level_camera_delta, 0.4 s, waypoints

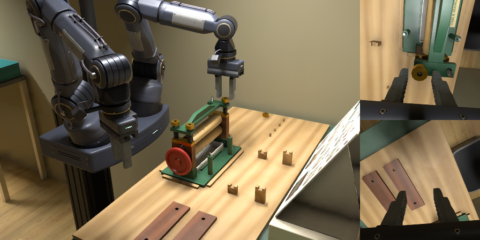R -162 475 820, 0 100 1, -57 0 82, 41. L 131 473 1216, 0 100 0, -84 0 54, 36. Base. Camera 691, -2 42 91, 100 5 0

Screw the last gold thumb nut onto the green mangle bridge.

R500500500 L520490531 B500500500
